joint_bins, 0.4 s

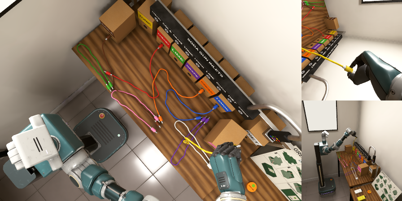R joints -36 130 91 39 124 -97 -97, 531 -404 688, 79 -4 -61, 5 100 1, 3, tips 14 34 123, 16 60 124, 7 45 62, -10 43 56, -22 42 51. Torso joints 730. Base. Camera 406 -183 1338, 6 6 -100, 75 -66 1

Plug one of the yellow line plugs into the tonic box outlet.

128 128 128 128 128 128 128 0 129 128 129 128 127 127 128 128 128 128 128 128 128 128 128 128 128 128 128
